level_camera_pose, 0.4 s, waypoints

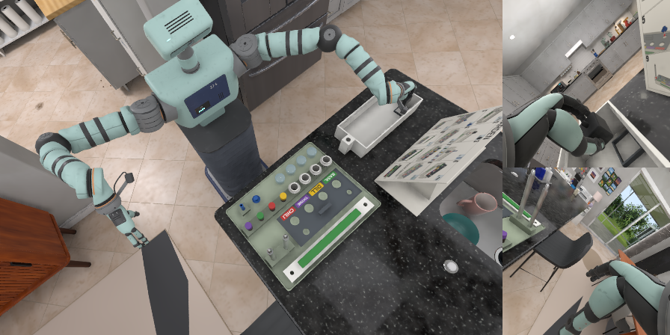R -435 715 151, 0 100 0, 44 0 -90, 81, tips 13 -10 103, 18 89 104, 3 90 105. L 519 887 694, 32 93 17, -71 36 -60, 35, tips 13 -13 104, 20 -60 105, 6 -61 105. Base. Camera 1904, -12 90 42, 99 13 0
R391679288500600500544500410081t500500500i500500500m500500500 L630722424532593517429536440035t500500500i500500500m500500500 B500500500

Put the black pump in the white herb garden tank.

R391679288500600499545499411081 L631727423542589515433542439020t501483497i499508498m500508498 B501500500
